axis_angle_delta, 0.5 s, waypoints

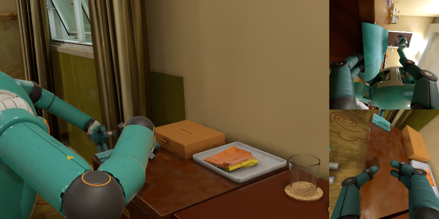R 400 -159 111, 34 71 -61, 87 1 50, 27, tips 0 -23 146, 12 21 147, -12 22 146. L 450 249 23, -9 -99 -9, 0 -9 100, 69, tips 0 44 145, 12 -43 146, -12 -43 146. Base. Camera -33 -1063 520, 48 84 -26, 86 -51 -7

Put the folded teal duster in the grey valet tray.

right position: 0.0 0.0 0.0; gripper: 2.8; thumb: 0.0 0.0 0.0; index: 0.0 0.1 0.0; middle: 0.0 0.0 0.0
left position: 0.0 0.0 -0.1; rotation: 0.08 -0.55 -0.83 0.4; gripper: 5.8; thumb: 0.0 -0.7 0.0; index: 0.0 0.6 0.0; middle: 0.0 0.6 0.0
base: 0.0 0.0 0.0
